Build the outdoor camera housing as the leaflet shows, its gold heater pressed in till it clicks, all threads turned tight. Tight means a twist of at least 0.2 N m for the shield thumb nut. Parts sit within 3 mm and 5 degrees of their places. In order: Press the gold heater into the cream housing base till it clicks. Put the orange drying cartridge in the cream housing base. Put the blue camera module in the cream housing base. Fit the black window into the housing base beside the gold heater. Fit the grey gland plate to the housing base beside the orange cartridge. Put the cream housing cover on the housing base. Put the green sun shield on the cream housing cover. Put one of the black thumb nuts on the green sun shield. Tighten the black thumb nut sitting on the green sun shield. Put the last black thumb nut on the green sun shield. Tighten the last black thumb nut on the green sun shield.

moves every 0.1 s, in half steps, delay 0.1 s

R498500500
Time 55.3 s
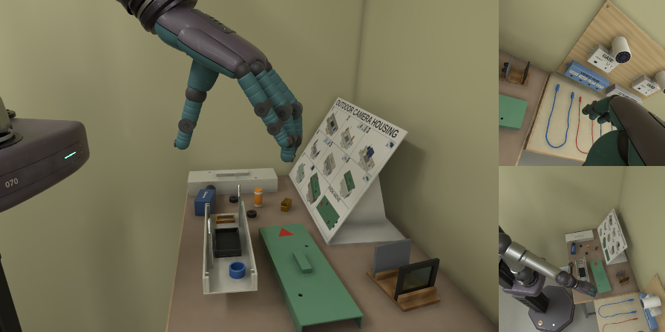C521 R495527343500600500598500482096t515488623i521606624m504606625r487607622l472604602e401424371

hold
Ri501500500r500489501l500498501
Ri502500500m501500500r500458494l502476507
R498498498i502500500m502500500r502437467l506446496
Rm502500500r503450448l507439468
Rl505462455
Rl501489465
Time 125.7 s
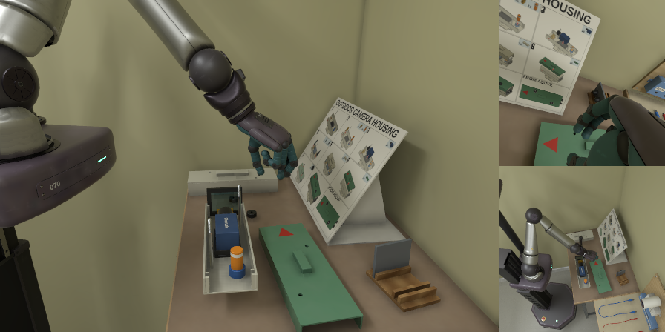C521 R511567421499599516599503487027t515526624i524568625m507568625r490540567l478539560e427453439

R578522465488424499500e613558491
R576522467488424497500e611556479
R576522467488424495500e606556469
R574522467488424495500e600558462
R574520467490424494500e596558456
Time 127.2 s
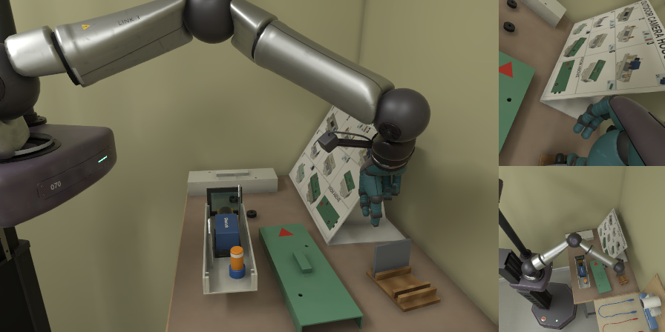C521 R559582401510599493506507600027t515526624i524568625m507568625r490540567l478539560e483493412

R539530478502440490500
R523520487502460492500
R510510492
hold
hold
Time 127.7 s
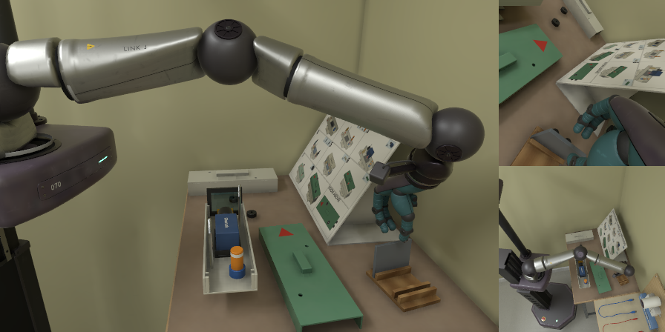C521 R567587397519598499469507595027t515526624i524568625m507568625r490540567l478539560e490507398

R496498498500500500500
hold
R498506500t500505500i500495500m500495500
R500520502498498502500
R500534502t500505500i500495500m500495500
R500540500t500504500i500495500m500495500
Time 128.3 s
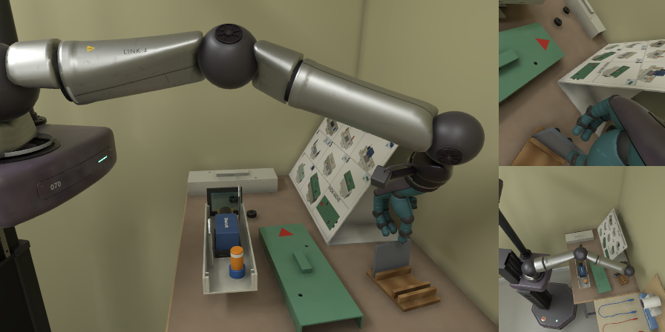C521 R567589397518598498468507595018t515530624i524564625m507563625r490540567l478539560e490508397

R498538500t500504500i500495500m500495500
R498528500t500504500i500494500m500495500
R496518498t500504500i500494500m500495500
Rt500504500i500494500m500495500
Rt500504500i500494500m500495500
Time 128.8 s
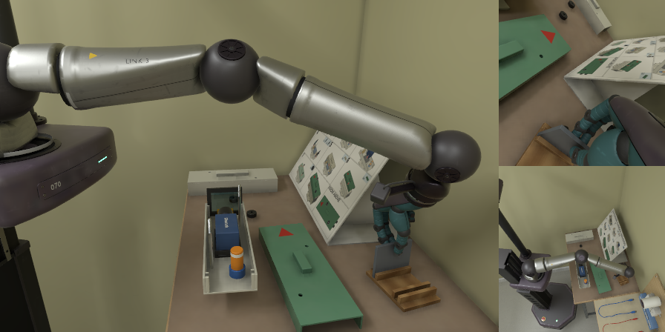C521 R568596397518598498468508594005t515536624i524556626m507556625r490540567l478539560e490514395

Rt500502499i500498499m500499499
R498498500t501509497i499496498m499497498r500500498l501500498
Rt502516494i498493497m499495497r500500497
Rt502517493i498492496m499493496l501500497
Rt502517494i497490496m500492496r500500497
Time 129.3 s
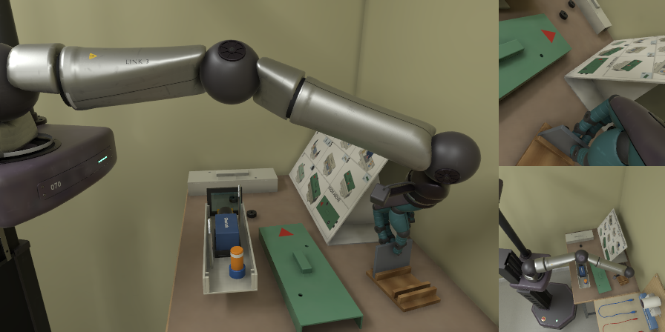C521 R568596397518598498468508594001t515538624i524554626m506554625r490540564l479539558e490514395

Rr500500497l501500498
Rr500500497l500500498
R496498498r500500497l500500498
R494496498
Rt501516494r500501497l500501498
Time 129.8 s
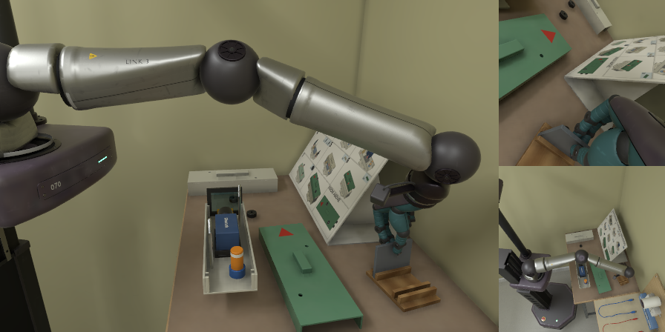C521 R568596397518598498468508594001t515538624i523554626m507554625r490540560l479539554e490514395

hold
hold
R496468498r500501498l500501498
R492438496
R474402491
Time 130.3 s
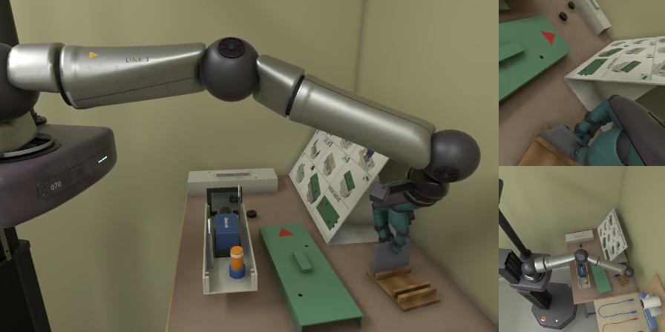C521 R567594397518598498468508594001t515538624i523554626m507554625r490541557l478541552e490513396

R447388482r500502499
R407404470500504500500
R378434458500510502500
R366464456500530502500
R372482458502552502500
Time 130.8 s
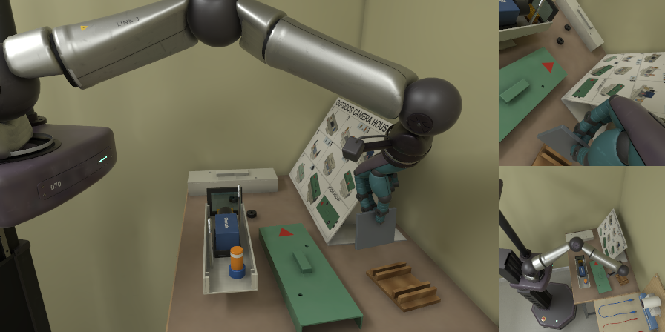C521 R553576392518598498471508595001t515538624i523554626m507554625r490543556l478541551e485493406

R391490465502568502500
R409494472502576502500e450440546
R429494479502578502500
R439496481500578500500
R447496484502578500500
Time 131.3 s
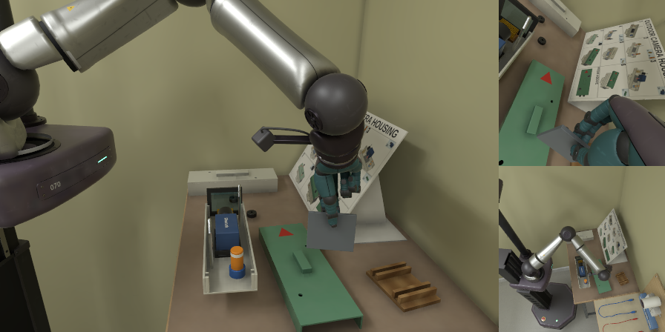C521 R533574386515598491519506598001t515538624i523554626m507554625r490543556l478541551e474476417

R451496482502578500500
R453496484502578498500
R455496484500578498500e448470542
R455496486500578498500e446474546
R457494484500578498500e444478546
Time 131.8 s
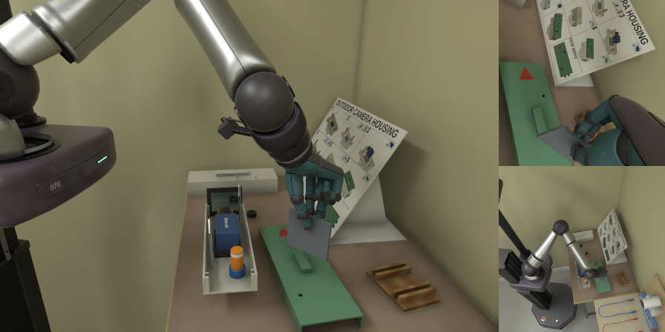C521 R523574383509599485569505573001t515538624i523554626m507554625r490543556l478541551e464468424

R457494484500578498500e442478543
R457496484500578498500e442480541
R457496484500578498500e440482539
R457496484500578498500e440480535
R457496484500578498500e441478527
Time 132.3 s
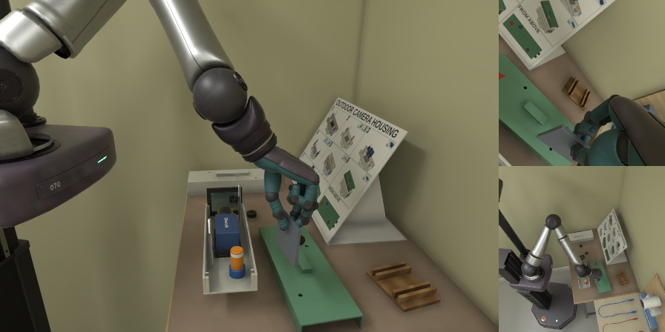C521 R514573380501599483597503525001t515538624i523554626m507554625r490543556l478541551e452464433

R457496484500578498500e445470514
R455496484500578498500e450458494
R455496484498578498500e460442464
R457496484498578498500
R457496482498578498500
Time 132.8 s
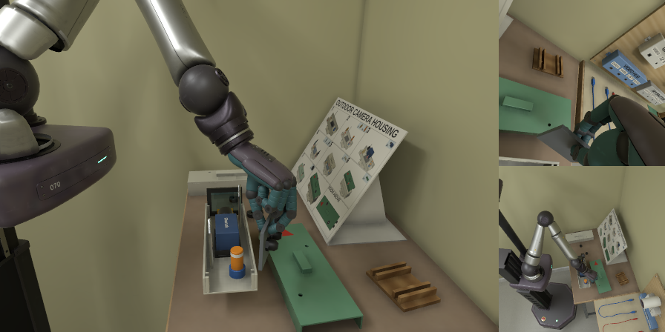C521 R505573377493599485595502469001t515538624i523554626m507554625r490543556l478541551e442457434

R457494482498578500500e498440412
R457494482498578500500e503458428
R457496484498580500500e508476448
R457500484498580500500e513492471
R459502486498578500500e521504483
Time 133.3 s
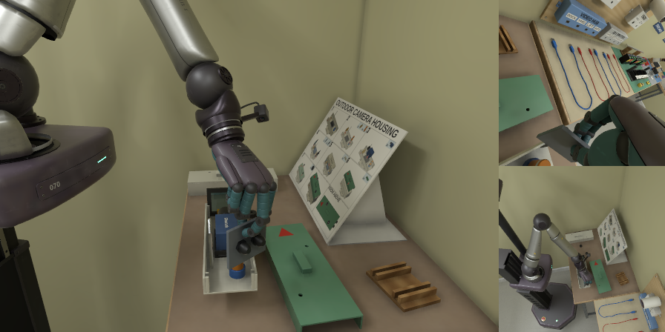C521 R497572374487599490563500423001t515538624i523554626m507554625r490543556l478541551e440446420

R465506486498576500500
R470510489498572502500
R478514491498562502500
R486510495500542502500
R492506496
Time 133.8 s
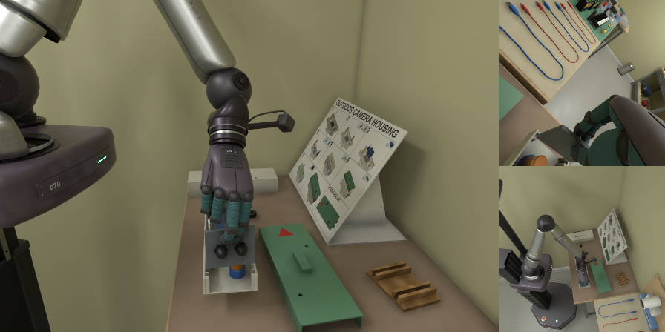C521 R491574372484599496517499402001t515538624i523554626m507554625r490543556l478541551e446448418

hold
hold
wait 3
R500500498
hold
Rt503516494
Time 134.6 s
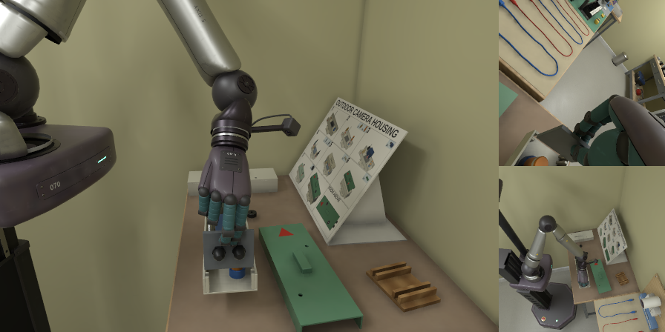C521 R490575372483598497512499401001t515538624i523554626m507554625r490543556l478541551e448449418

hold
hold
R498502498498500498500
R498506498498502496500
R498508498
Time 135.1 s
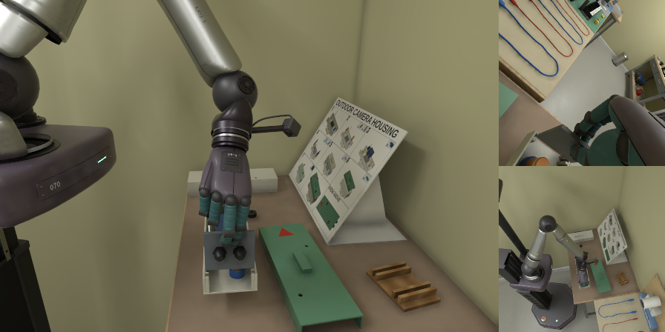C521 R491575372483599497512499401001t516538624i523554626m507554625r490543556l478541551e448450418

R498508498
R498506498
R498504498
R498506498
R498508498
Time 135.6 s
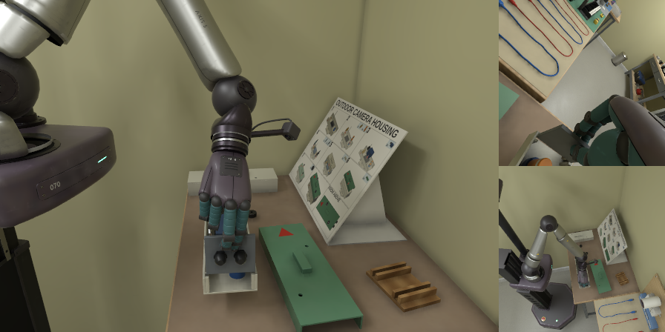C521 R491577372484599497511498401001t516538624i523554626m507554625r490543556l478541551e449451419

R498508498
R498508498
hold
hold
hold
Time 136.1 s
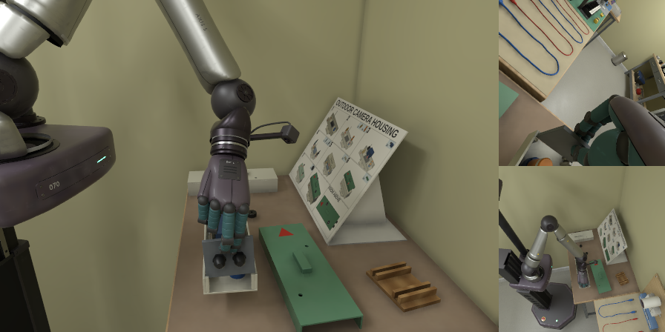C521 R490578371484599496511498401001t515538624i523553626m507554625r490543556l478541551e450452420

R502492500
R502484500
R500484500
hold
R496494498
